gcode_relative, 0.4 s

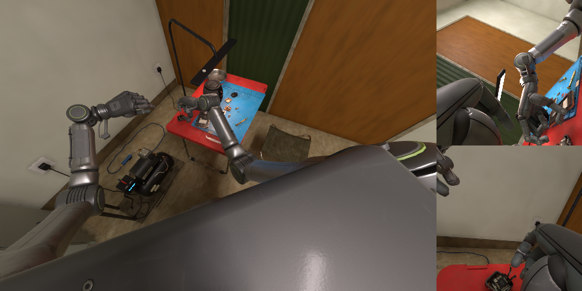R 734 -26 33, 12 38 -91, 94 25 23, 25, tips 20 26 128, 20 86 130, 8 52 88, -11 48 78, -25 46 71. L 716 117 146, 41 -65 -64, 23 75 -62, 11, tips 18 -35 148, 18 -77 150, 7 -52 88, -12 -48 78, -26 -46 71. Camera 119 -22 654, 49 -18 -85, -33 -94 0

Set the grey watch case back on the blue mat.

T1 G91 G1 X-4.5 Y-1.0 Z2.8 A-9.7 B-7.9 C11.2 S25.1
T2 G91 G1 X7.5 Y18.0 Z57.8 A14.3 B-7.5 C-1.9 S11.2
